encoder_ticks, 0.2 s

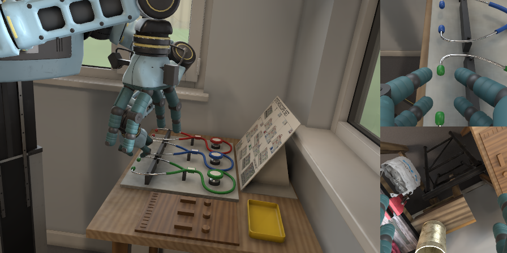R joints 81 17 -67 75 -104 107 144, 535 -69 334, 0 0 -100, 0 100 0, 112, tips 19 -66 131, 19 66 131, -19 66 131, -19 -66 131. L joints 65 46 -116 122 -113 105 116, 208 284 97, -33 61 -72, 88 47 0, 23, tips 19 19 131, 19 -20 131, -19 -20 131, -19 20 131. Torso joints 845. Base. Camera 869 -474 522, -49 81 -31, 83 54 9
2973,2238,1288,2898,863,3270,3688,112,19,-66,131,19,66,131,-19,66,131,-19,-66,131,2787,2572,723,3432,767,3241,3364,23,19,19,131,19,-20,131,-19,-20,131,-19,20,131,845,0,0,2048

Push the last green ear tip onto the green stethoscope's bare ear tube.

2973,2238,1288,2898,863,3270,3687,112,19,-66,131,19,66,131,-19,66,131,-19,-66,131,2791,2577,723,3437,771,3244,3363,23,19,19,131,19,-20,132,-19,-20,131,-19,20,131,845,0,0,2048
